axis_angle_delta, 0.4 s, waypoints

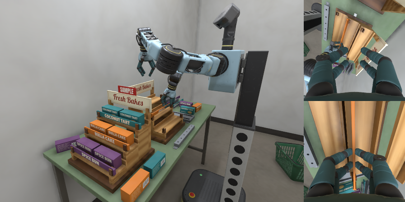R 390 118 159, 29 0 -96, 96 -1 29, 0, tips 19 -9 130, 19 7 129, -19 7 129, -19 -9 130. L 444 280 408, 9 -22 -97, 93 38 0, 28, tips 19 22 131, 19 -22 131, -19 -22 131, -19 22 131. Base. Camera -95 1050 532, 52 -80 -31, -84 -55 0

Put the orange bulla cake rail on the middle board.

right position: 0.5 0.0 -0.2; rotation: 0.02 1.00 0.00 9.8; gripper: 0.0; thumb: 0.0 1.3 -0.6; index: 0.0 -1.9 -1.0; middle: 0.0 -1.8 -0.9; ring: 0.0 2.1 -1.1
left rotation: 0.22 -0.32 -0.92 0.2; gripper: 2.7; thumb: 0.0 0.0 0.0; index: 0.0 0.1 -0.1; middle: 0.0 0.1 0.0; ring: 0.0 0.0 0.0
base: 0.0 0.0 0.0
